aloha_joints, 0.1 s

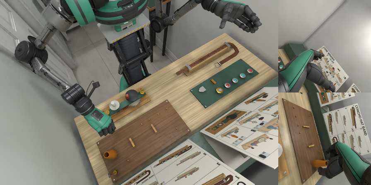R joints 10 70 -13 110 57 -54 -14, 490 -375 162, 21 -30 -93, 83 56 1, 28, tips 15 17 124, 15 76 125, 6 44 74, -10 40 66, -21 39 59. L joints 2 -1 16 140 19 -55 74, 486 260 391, 80 -60 -5, -60 -80 -2, 96, tips 15 12 123, 21 -106 124, 4 -106 125, -13 -107 122, -28 -104 102. Torso joints 400. Base. Camera 684 -247 770, -40 14 -91, 51 86 -9
[0.041, -0.023, 0.282, 2.446, 0.337, -0.956, 1.287, 1.00, 0.015, 0.012, 0.123, 0.021, -0.106, 0.124, 0.004, -0.106, 0.125, -0.013, -0.107, 0.122, -0.028, -0.104, 0.102, 0.170, 1.215, -0.224, 1.927, 1.000, -0.935, -0.242, 0.29, 0.015, 0.017, 0.124, 0.015, 0.076, 0.125, 0.006, 0.044, 0.074, -0.010, 0.040, 0.066, -0.021, 0.039, 0.059, 0.400, 0.000, 0.000, 0.000]

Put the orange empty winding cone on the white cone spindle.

[0.041, -0.022, 0.283, 2.444, 0.339, -0.955, 1.286, 1.00, 0.015, 0.012, 0.123, 0.021, -0.106, 0.124, 0.004, -0.106, 0.125, -0.013, -0.107, 0.122, -0.028, -0.104, 0.102, 0.386, 1.087, -0.323, 1.716, 1.012, -0.998, -0.384, 0.29, 0.015, 0.017, 0.124, 0.015, 0.076, 0.125, 0.006, 0.044, 0.074, -0.010, 0.040, 0.066, -0.021, 0.038, 0.059, 0.400, 0.000, 0.000, 0.000]
